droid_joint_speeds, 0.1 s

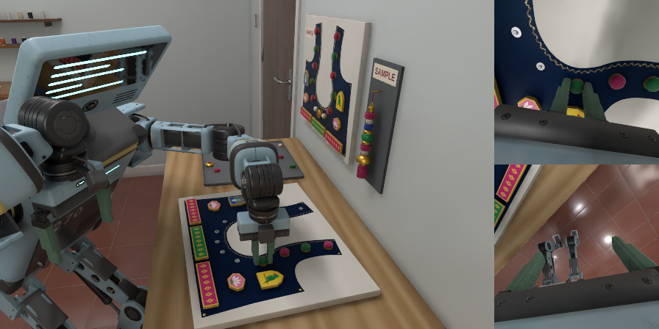R joints 151 51 -76 125 -55 107 -99, 358 -213 219, 0 0 -100, 0 -100 0, 110. L joints 125 10 -84 68 -92 96 -2, 606 39 36, 0 0 -100, 87 50 0, 22. Torso joints 275. Base. Camera 811 -576 590, -33 84 -43, 93 36 -1

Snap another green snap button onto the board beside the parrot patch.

[-0.01, 0.00, 0.00, -0.01, -0.01, 0.00, -0.01, 0.00, 0.00, -0.01, 0.00, -0.02, 0.00, 0.00, -0.01, 0.71, 0.000, 0.000, 0.000, 0.00]
